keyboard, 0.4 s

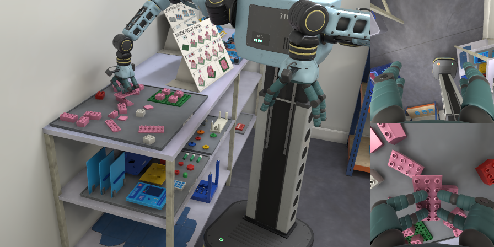R -247 672 1600, -1 100 1, -72 -1 70, 14, tips 19 -15 109, 19 16 109, -19 15 110, -19 -14 109. L 265 399 861, 0 100 0, -81 0 58, 112, tips 19 66 131, 19 -66 131, -19 -66 131, -19 66 131. Base. Camera 728, 1 45 89, 100 -2 0

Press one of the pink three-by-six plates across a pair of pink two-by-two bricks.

R> d96 w43 q13 x14
